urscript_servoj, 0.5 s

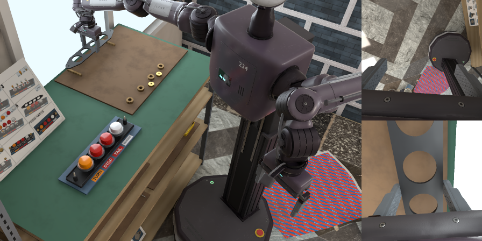R joints 76 75 -124 22 -63 41 25, 252 -797 83, 1 -1 -100, 41 -91 1, 66. L joints 13 139 2 119 -78 50 120, 341 381 409, 0 0 -100, 0 -100 0, 110. Torso joints 825. Base. Camera 889 632 1247, -44 -51 -74, -79 61 5
servoj([1.3233, 1.3161, -2.1620, 0.3844, -1.0912, 0.7185, 0.4278]) # right
rq_move(103) # right
servoj([0.2326, 2.4237, 0.0378, 2.0833, -1.3540, 0.8700, 2.0962]) # left
rq_move(0) # left
set_torso([0.825])
set_base([0.000, 0.000, 0.0000])

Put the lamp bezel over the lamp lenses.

servoj([1.5772, 1.6143, -1.8841, 1.0953, -1.2963, 0.1420, 0.6445]) # right
rq_move(125) # right
servoj([0.2272, 2.4239, 0.0393, 2.0800, -1.3523, 0.8700, 2.0963]) # left
